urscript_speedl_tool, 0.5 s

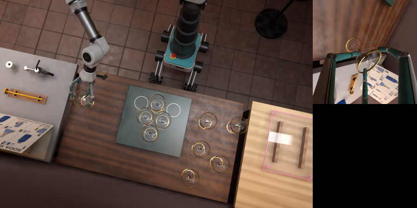R -400 1369 264, -32 77 -55, -39 -64 -66, 74, tips 0 -26 199, 46 26 200, -44 27 199. Base. Camera 1517, -1 99 17, 100 1 0

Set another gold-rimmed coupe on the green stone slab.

speedl(in_tool([0.124, -0.041, -0.055, 0.00, 0.45, -0.52]), a=5)
rq_move(168)
set_thumb([0.000, 0.000, 0.000])
set_index([0.000, 0.000, 0.000])
set_middle([0.000, 0.000, 0.000])
set_base([0.000, 0.000, 0.000])
